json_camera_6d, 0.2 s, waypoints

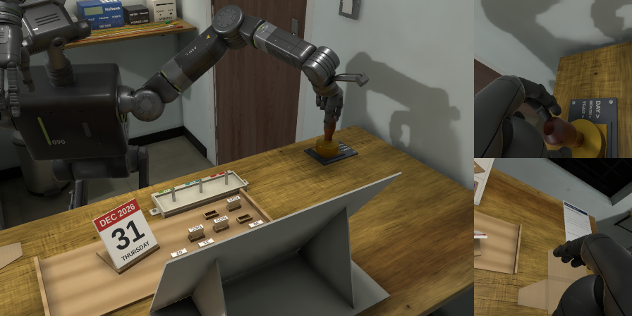R -423 -118 826, 0 85 53, 12 52 -84, 96, tips 15 -12 123, 21 106 124, 4 106 125, -13 107 122, -28 104 102. L 269 -108 1210, 1 85 52, -46 47 -76, 39, tips 15 -20 124, 24 -75 125, 7 -74 126, -10 -41 65, -22 -39 59. Base. Camera 1475, 0 -85 -52
{"right": {"position": [-0.423, -0.118, 0.826], "rotation": [0.993, -0.061, 0.102, 0.119, 0.522, -0.845], "gripper": 0.096, "thumb": [0.015, -0.012, 0.123], "index": [0.021, 0.106, 0.124], "middle": [0.004, 0.106, 0.125], "ring": [-0.013, 0.107, 0.122], "little": [-0.028, 0.104, 0.102]}, "left": {"position": [0.269, -0.108, 1.210], "rotation": [0.887, 0.237, -0.396, -0.461, 0.466, -0.755], "gripper": 0.039, "thumb": [0.015, -0.020, 0.124], "index": [0.024, -0.075, 0.125], "middle": [0.007, -0.074, 0.126], "ring": [-0.010, -0.041, 0.065], "little": [-0.022, -0.039, 0.059]}, "base": [0.000, 0.000, 0.000]}

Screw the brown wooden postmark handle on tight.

{"right": {"position": [-0.423, -0.118, 0.826], "rotation": [0.993, -0.061, 0.102, 0.119, 0.522, -0.844], "gripper": 0.096, "thumb": [0.015, -0.012, 0.123], "index": [0.021, 0.106, 0.124], "middle": [0.004, 0.106, 0.125], "ring": [-0.013, 0.107, 0.122], "little": [-0.028, 0.104, 0.102]}, "left": {"position": [0.270, -0.107, 1.210], "rotation": [1.000, 0.011, -0.026, -0.028, 0.525, -0.850], "gripper": 0.040, "thumb": [0.016, -0.020, 0.124], "index": [0.024, -0.075, 0.125], "middle": [0.007, -0.074, 0.126], "ring": [-0.010, -0.041, 0.066], "little": [-0.022, -0.039, 0.060]}, "base": [0.000, 0.000, 0.000]}
